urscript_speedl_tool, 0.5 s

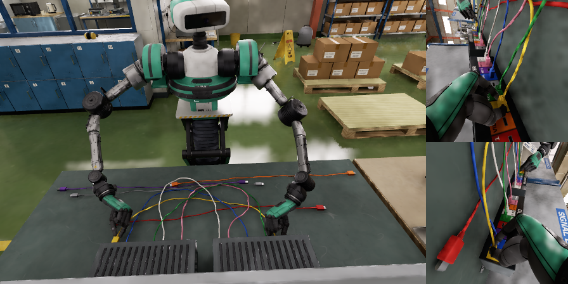R -366 750 485, -4 59 -81, 100 0 -5, 0, tips 15 35 124, 16 53 125, 7 44 64, -10 42 57, -22 42 52. L 196 748 450, -1 71 -71, 100 3 1, 6, tips 19 -32 124, 15 -62 126, 7 -45 63, -10 -43 56, -22 -42 51. Base. Camera 795, -2 59 81, 100 3 0

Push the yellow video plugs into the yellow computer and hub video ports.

speedl(in_tool([-0.004, 0.002, 0.010, -0.02, -0.02, -0.01]), a=5) # right
rq_move(255) # right
set_thumb([0.000, 0.000, 0.000]) # right
set_index([0.000, 0.000, 0.000]) # right
set_middle([0.000, 0.000, 0.000]) # right
set_ring([0.000, 0.000, 0.000]) # right
set_little([0.000, 0.000, 0.000]) # right
speedl(in_tool([0.000, 0.000, 0.000, 0.00, 0.00, 0.00]), a=5) # left
rq_move(255) # left
set_thumb([0.000, 0.000, 0.000]) # left
set_index([0.000, 0.000, 0.000]) # left
set_middle([0.000, 0.000, 0.000]) # left
set_ring([0.000, 0.000, 0.000]) # left
set_little([0.000, 0.000, 0.000]) # left
set_base([0.000, 0.000, 0.000])
